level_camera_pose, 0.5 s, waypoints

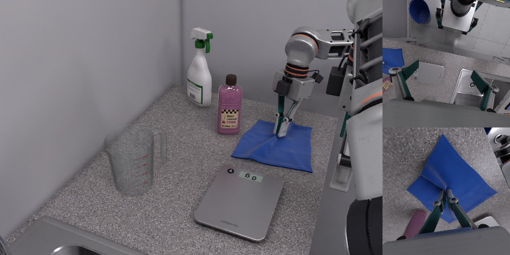R 271 624 941, -13 99 -10, 59 0 -81, 6. L 260 397 504, 0 100 0, -40 0 -92, 144. Camera 660, 0 55 84, 100 0 0
R568656485487599490559500419006 L565599376500600500460500408144

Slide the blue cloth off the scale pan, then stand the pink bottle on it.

R573658498492599494559500420007
